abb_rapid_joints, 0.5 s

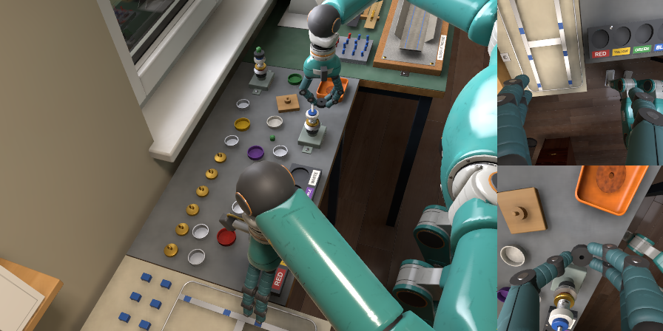R joints 117 54 -69 107 95 -94 -131, 485 -73 59, 0 0 -100, -86 -50 0, 19, tips 0 -18 145, 12 17 146, -12 19 146. L joints -51 93 103 115 111 -104 115, 331 460 175, 0 0 -100, 0 -100 0, 126, tips 0 75 145, 12 -74 147, -12 -74 147. Torso joints 305. Base. Camera 154 717 834, 39 -51 -77, -86 -50 -11
T_ROB_R: MoveAbsJ [117.4,54.5,-69.3,106.9,95.1,-93.9,-131.0], vmax, fine, tool0;
T_ROB_R: g_MoveTo 18.6;
T_ROB_R: Set_thumb [0.0,-17.8,144.6];
T_ROB_R: Set_index [11.5,17.2,146.1];
T_ROB_R: Set_middle [-11.5,18.7,146.2];
T_ROB_L: MoveAbsJ [-50.9,92.5,103.4,115.1,111.4,-104.1,114.7], vmax, fine, tool0;
T_ROB_L: g_MoveTo 126.1;
T_ROB_L: Set_thumb [0.0,75.1,145.4];
T_ROB_L: Set_index [11.5,-74.1,146.5];
T_ROB_L: Set_middle [-11.5,-74.1,146.5];
Set_torso [304.8];
Set_base [0.0,0.0,0.0];

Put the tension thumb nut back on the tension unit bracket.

T_ROB_R: MoveAbsJ [128.1,46.6,-66.4,98.1,102.6,-100.9,-128.1], vmax, fine, tool0;
T_ROB_R: g_MoveTo 3.9;
T_ROB_R: Set_thumb [0.0,-4.4,139.7];
T_ROB_R: Set_index [11.5,6.4,142.3];
T_ROB_R: Set_middle [-11.5,8.0,142.9];
T_ROB_L: MoveAbsJ [-50.9,92.5,103.2,115.1,111.4,-104.0,114.7], vmax, fine, tool0;
Set_base [0.0,-0.1,0.0];
